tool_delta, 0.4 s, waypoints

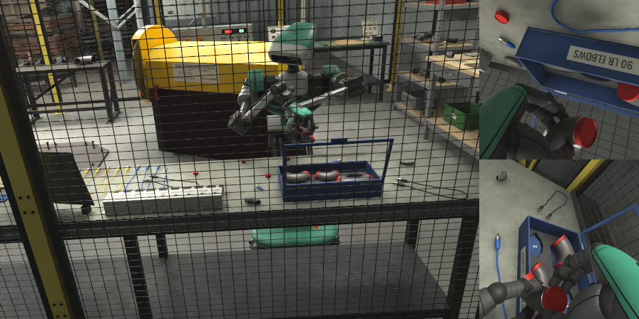R 252 595 1652, 4 100 -4, 89 -5 -46, 24, tips 16 26 124, 24 66 125, 5 66 125, -10 43 56, -22 42 51. L 261 627 1664, 52 -9 -85, 58 -70 43, 24, tips 17 -33 123, 26 -72 126, 5 -72 127, -10 -43 56, -22 -42 51. Base. Camera 809, -2 40 92, 100 6 0

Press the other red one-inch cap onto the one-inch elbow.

R502500486500500500485t502531488i497484495m501483493r500500500l501500499 L502499500500500500486t502470486i495521495m501520493r500500500l501500500 B500500500
